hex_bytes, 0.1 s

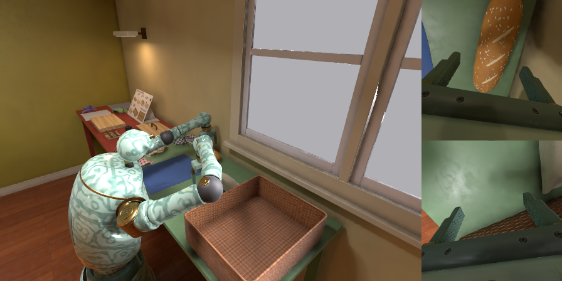R -33 666 947, 1 100 9, 90 -5 42, 99. L -14 723 1458, 13 99 8, 85 -15 50, 99. Base. Camera 819, 0 43 90, 100 0 0

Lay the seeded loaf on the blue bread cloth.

8008008008008008001957FE80485A80080080019E800800800
